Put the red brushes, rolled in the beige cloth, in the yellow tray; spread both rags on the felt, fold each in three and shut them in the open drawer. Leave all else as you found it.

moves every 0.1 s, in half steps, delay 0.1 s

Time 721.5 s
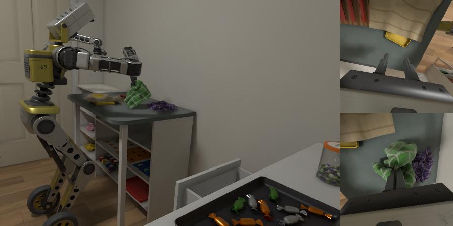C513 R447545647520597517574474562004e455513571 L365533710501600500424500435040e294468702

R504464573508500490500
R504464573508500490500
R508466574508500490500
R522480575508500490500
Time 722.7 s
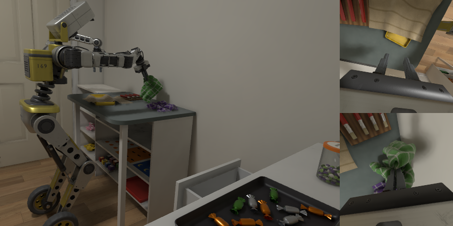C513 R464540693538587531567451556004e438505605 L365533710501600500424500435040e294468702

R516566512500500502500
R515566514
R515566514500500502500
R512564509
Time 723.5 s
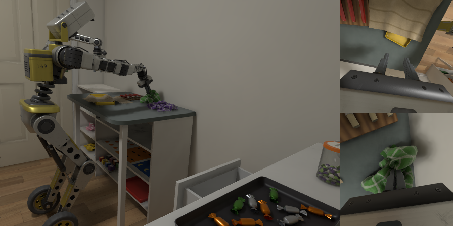C513 R470568698536588530568453556004e431517611 L365533710501600500424500435040e294468702

R507554506
R503534505
hold
hold
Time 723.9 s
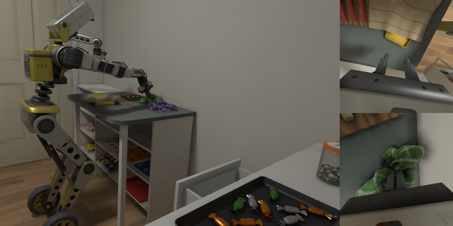C513 R471577698536588530568453556004e425520615 L365533710501600500424500435040e294468702

R500502500
R500502500500500500540
R500500500
hold
hold
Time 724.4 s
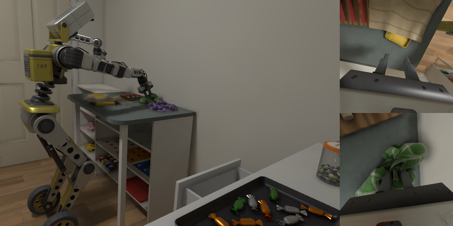C513 R471577698536588530568453556040e425520615 L365533710501600500424500435040e294468702

R500496500
R493476494498500502500
R484454488497500503500
R481442484497500505500
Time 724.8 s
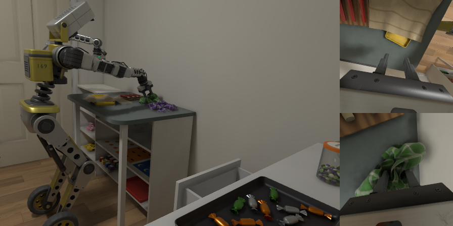C513 R470575698536588530568453557044e427520614 L365533710501600500424500435040e294468702

R479442483495500505500
R479444485495500505500
R477446485494500507500
R459460474489500514500
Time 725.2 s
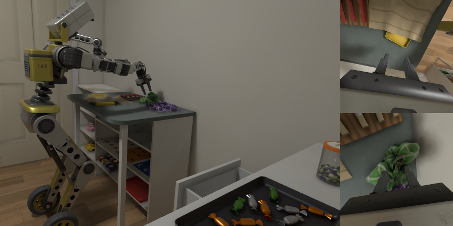C513 R466564695533590527569457558044e433516609 L365533710501600500424500435040e294468702

R436476465484500519500
R425482461483500521500
R423484458481500522500e508492493
R425484459481500522500
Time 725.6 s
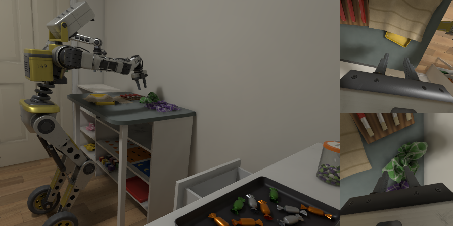C513 R454556688522596518574471561044e436514607 L365533710501600500424500435040e294468702

R425484461481500522500
R423484460481500522500
R427484461483500523500
R454490476489500514500
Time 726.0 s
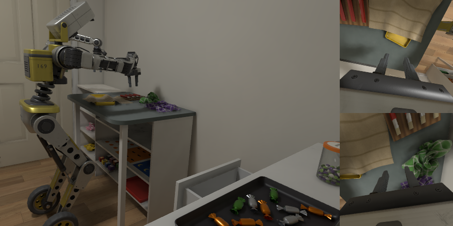C513 R438552679507600505576492564044e436513606 L365533710501600500424500435040e294468702

hold
hold
hold
hold
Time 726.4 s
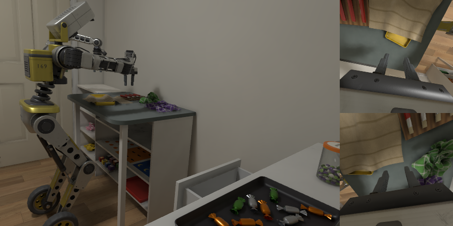C513 R432551676501600500577500564044e436514607 L365533710501600500424500435040e294468702

L500500502
L494498507500496498500
L488494516501492496500
L483490523503490497500
L479490530503488495500e473504494
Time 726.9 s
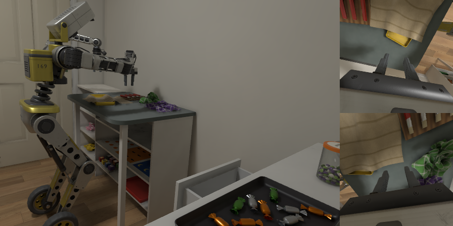C513 R432551676500600500577500564044e436514607 L364532712502600500426502433040e292468702

L471490537502484492500e465506492
L464488541502480492500e457514492
R498500500 L460490544502478490500e455520492
L457494546500476490500e449526491
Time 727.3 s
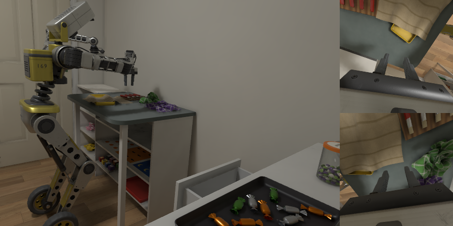C513 R432551676500600500577500564044e436513607 L358530719507600502435506425040e284470701

L455496545499474487500e448534493
L454502543497474487500e448542493
L454510541495474485500e450552493
L459518536493476484500e456558494
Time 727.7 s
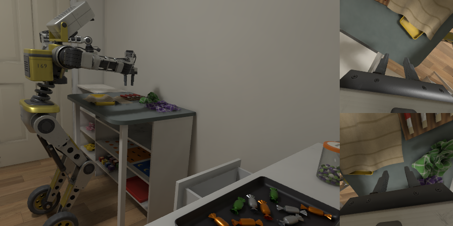C513 R432551676500600500577500564044e436513607 L348529729516599504450511414040e273478699

L466524532491478486500e464566498
L476532525491480486500e473568500
L490540518489482485500e479574502
L506542511487486485500e490578506
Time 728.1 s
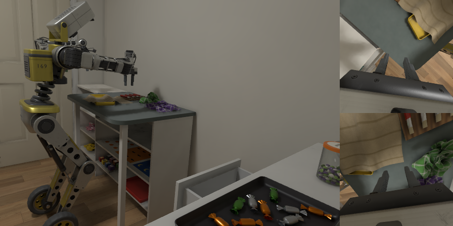C513 R432551676500600500577500564044e436514607 L341534736527596501467510406040e265492699

L521544505485492484500e506580511
L537546498485496486500e519578516
L551544491486500489500e533570519
L567538484490506490500e544566522
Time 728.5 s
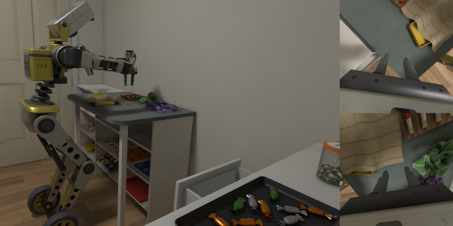C513 R432551676500600500577500564044e436513606 L345544737538592493475503403040e266509701

L573538477489510495500e558560525
L576538472492516500500e568552525
L577536466495524505500e578536527
L578532462498528510500e582522526
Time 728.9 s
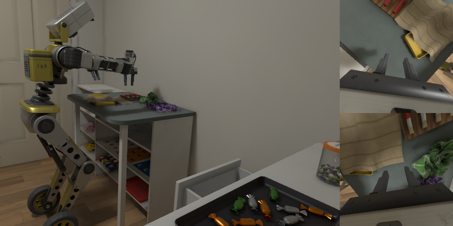C513 R432551676501600500577500564044e436513607 L360552733540590483468497405040e278522706

L576524461501528513500e585514523
L572514463505528513500e586506519
L567506464510528512500e582494516
L563498467513528513500e579484513
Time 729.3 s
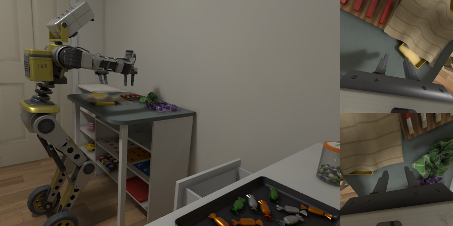C513 R432551676501600500577500564044e436513607 L376557724528593476449493414040e296525711

L557492472515526514500e576480509
L550488476517522514500e571474505
L543486481517520514500e563472502
L536484485518518512500e557470500
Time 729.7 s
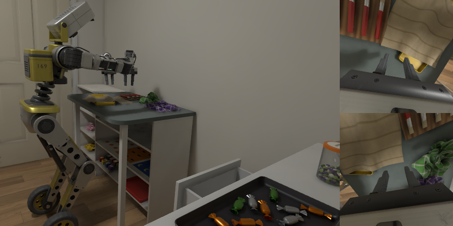C513 R432551676501600500577500564044e436513607 L389556718514597482434496425040e313521713

L529484490518516512500e548470498
L524484493516512510500e535470498
L520484494513510507500e531476497
L513488497511506506500e521484496
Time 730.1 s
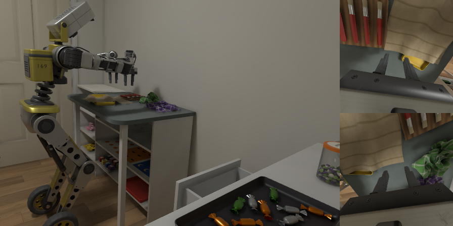C513 R432551676500600500577500564044e436514607 L395553716504600494426498433040e323514713

L509492498509504504500e517488498
L506496499e511494498
L502496498502502500500e506496499
L500500500
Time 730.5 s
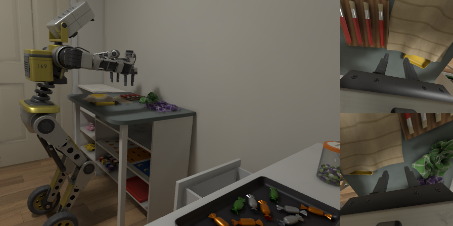C513 R432551676500600500577500564044e436514607 L398551715500600500424500435040e327512713

hold
hold
R498528500 L498528500
R498558500500500502500 L498558500498500500503
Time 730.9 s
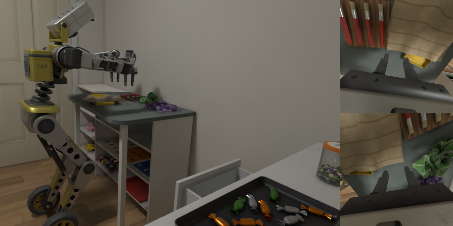C513 R432551676500600500577500564044e436514607 L398551715500600500423500436040e327511713

R498574500 L500574500
R498570498 L502570500
R497570497 L500570498
R496568499 L500568498
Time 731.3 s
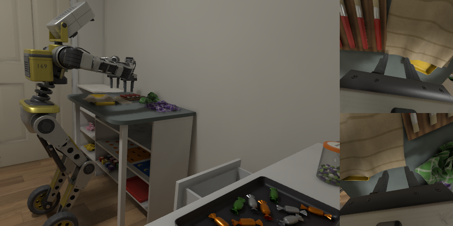C513 R432564676500600499577501564044e436521605 L398564715500600500423500436043e326518712

R498558500 L500558500
R500546500e497516495 L500546500
R500540500e497514495 L500540500
R500538500e497512495 L500538500
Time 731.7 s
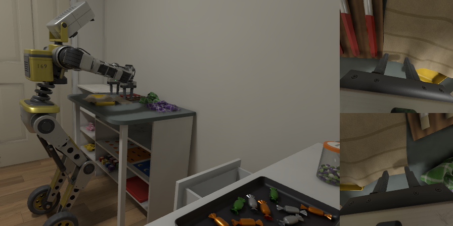C513 R431577676500600500577501564044e435527604 L398577715500600500423500436043e325523711

R498524500 L500524500
hold
hold
hold
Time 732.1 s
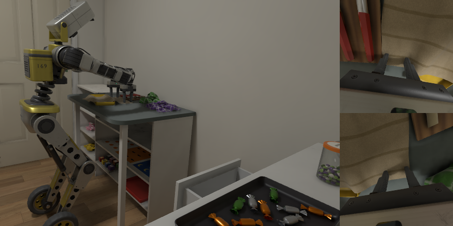C513 R431582676500600500577501564044e434528604 L398582715500600500423500436043e326525711

R502500500
R502502500 L500504500
R500506500
R500508500 L498506500
R500508500
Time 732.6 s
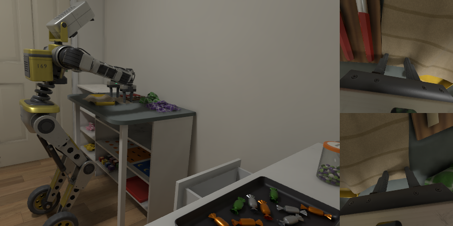C513 R431582676500600500577500564044e434529604 L398582715500600500423500436043e325525711

R500508500 L500506500
L500506502
L500508502
L500508502
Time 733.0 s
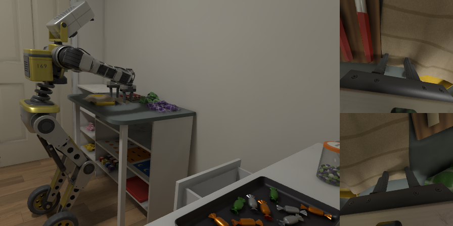C513 R431583676500600500577500564044e434529604 L398582715501600500423500436043e325525711

R500506500
hold
hold
R500506500500500500490 L500504502500500502490
L500506502
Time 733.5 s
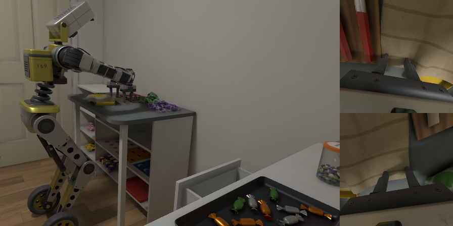C513 R431583676500600500577500564044e434529604 L397583715500600500423500436040e325525711

L500506500
R500508500500500502497
hold
hold
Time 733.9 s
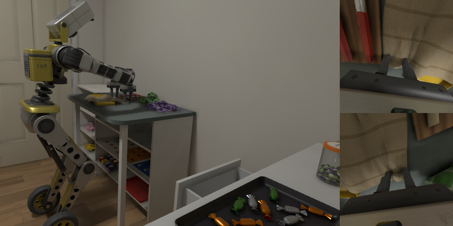C513 R431583676500600500577500564031e434529604 L398583715500600500423500436033e326525711

R500506500500500500490 L500508500498500500490
hold
R500508500 L498506500500500502497
hold
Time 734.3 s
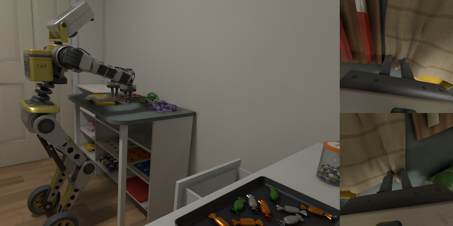C513 R431583676500600500577500564021e434529604 L398583715501600499423500436022e326525711

L500508500
hold
R500508500500500500490 L498508500498500500490
hold
R500508498500500500497 L498506500500500502497
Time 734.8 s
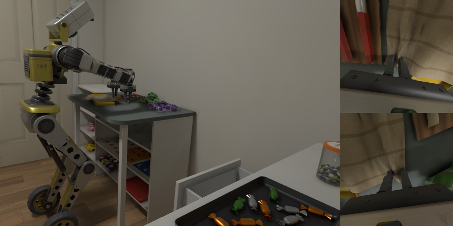C513 R431583676500600500577500564012e434529604 L398583715500600500423500436013e326525711

L498508500500500502500
hold
hold
R502510500498500502495 L500506500500500502495
